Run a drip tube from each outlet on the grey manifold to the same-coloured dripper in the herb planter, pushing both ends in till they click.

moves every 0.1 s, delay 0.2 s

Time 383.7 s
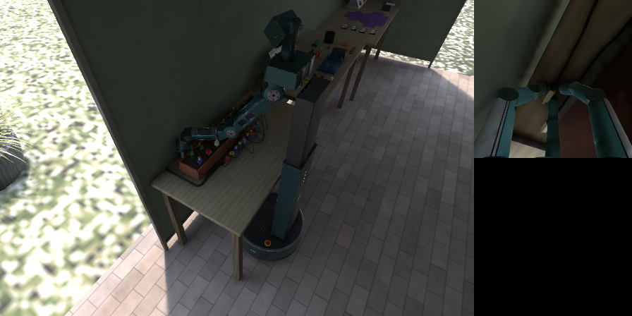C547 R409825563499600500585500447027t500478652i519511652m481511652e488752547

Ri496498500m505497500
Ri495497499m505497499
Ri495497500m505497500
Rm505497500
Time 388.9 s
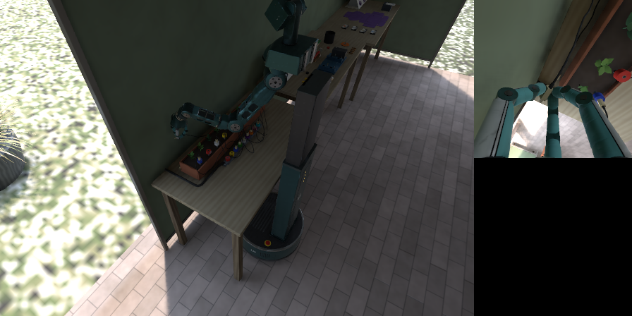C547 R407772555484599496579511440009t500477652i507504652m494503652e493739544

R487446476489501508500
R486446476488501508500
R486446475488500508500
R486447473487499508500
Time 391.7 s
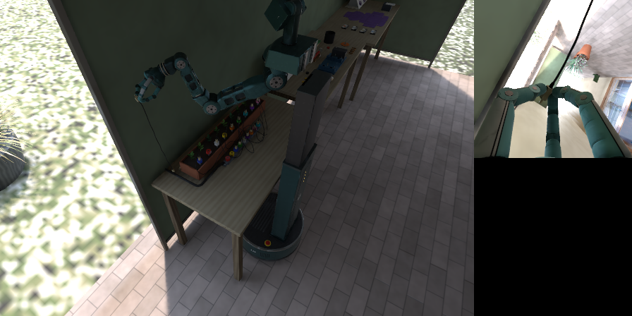C547 R391670504451543424583498445008t500478652i507504652m494503652e463704539

R552492469491486497500
R554497469491486497500
R554502470492486496500
R554507471492486495500
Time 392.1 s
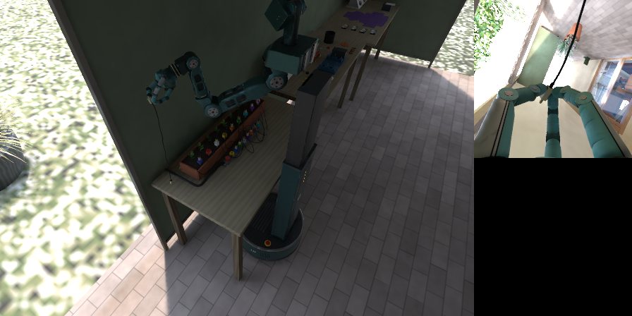C547 R412664491465533412591489460008t500478652i507504652m494503652e465707537

R554513473493486494500
R554519475494486493500
R552527479496487492500
R548535485498488491500
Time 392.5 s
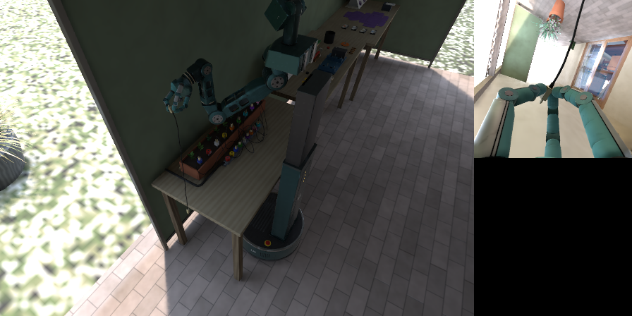C547 R435668479485524404596480480008t500478652i507504652m494503652e470714532

R543543491500489490500
R538549497501490489500
R534553502502492489500
R531554507503494489500
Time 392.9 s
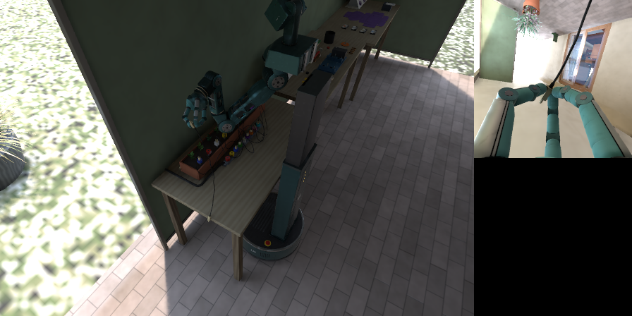C547 R454683473503522403594467495008t500478652i507504652m494504652e480727530

R528555511504495489500
R526555514505496489500
R524555517505497489500
R524554520505499489500
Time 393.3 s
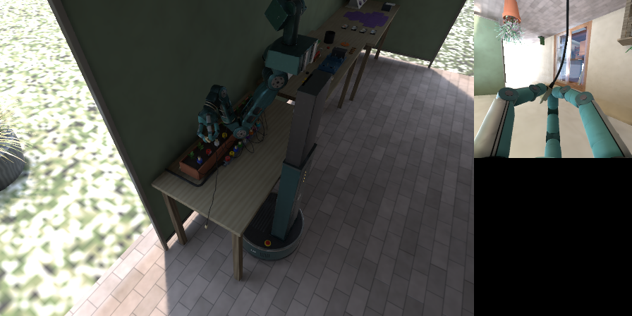C547 R468706476515524404588452501008t500478652i506504652m494504652e499742535

R523553523505500489500
R523552526506501489500
R523551529506503490500
R523550531506504490500t500503499i493496496m507496496
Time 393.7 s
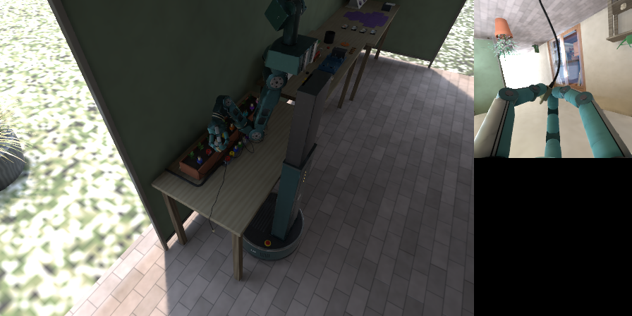C547 R478729484520528406579438499007t500479652i506504652m494504652e521751541

R521549533507505490500t500502499i492495495m508495496
R520547536507506491500t500498502i499499500m500500501
R516538531506506493500t500500502i497498500m502499501
R508519516t500501502
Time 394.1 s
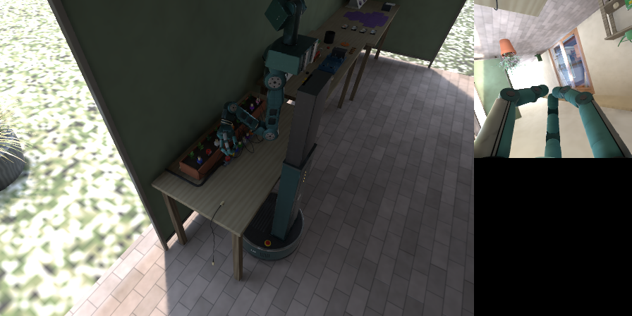C547 R487750498518533407569428488004t500483650i506504652m494503652e542753542

Rt500504501
Rt500505500i497498499
R499500500500500500500t500505500
Rt500505500
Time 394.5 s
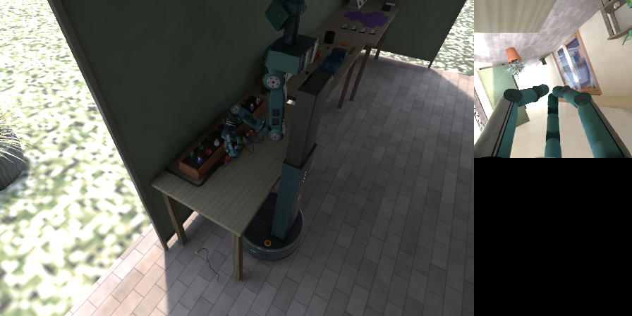C547 R490757504516535408565426483005t500484653i507504654m493504654e550753540

Rt500505500
R501500500t500505500
Rt500505500
Rt500504498i493496496m506496496
